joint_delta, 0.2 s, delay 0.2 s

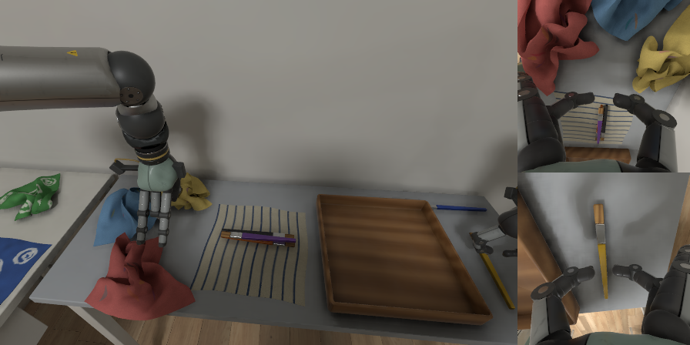R joints 127 65 -139 92 -74 14 -152, 496 -502 36, 0 0 -100, -10 -100 0, 23, tips 0 -21 128, 23 102 130, 0 19 130, -23 100 132. L joints 123 42 -120 108 -76 20 -29, 512 245 107, 0 1 -100, 100 -2 0, 24, tips 0 22 129, 23 -101 131, 0 -20 130, -23 -102 129. Torso joints 616. Base. Camera 139 6 551, 75 7 -65, 9 -100 0

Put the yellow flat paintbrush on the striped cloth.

R470498499505524483511501t500500500i500500500m500501500r500504496 L500500500500500500500501t500500500i500498498m500500500r500500500 B500500500
